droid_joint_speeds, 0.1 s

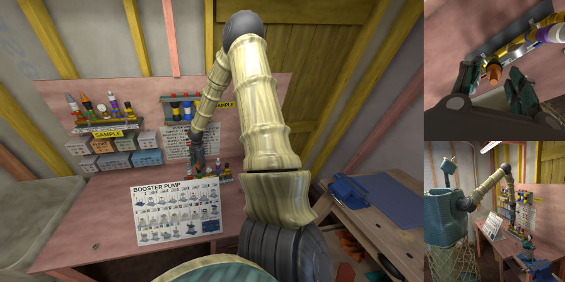R joints 142 32 -13 114 -39 -26 91, 597 -503 178, -1 0 -100, -100 -8 1, 56. Torso joints 757. Base. Head -49 35. Camera 107 -67 822, 53 -62 -58, -76 -65 0

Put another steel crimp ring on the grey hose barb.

[0.09, -0.01, -0.02, 0.03, 0.02, -0.05, -0.02, 0.50, 0.001, 0.000, 0.000, 0.00, 0.00, 0.00]
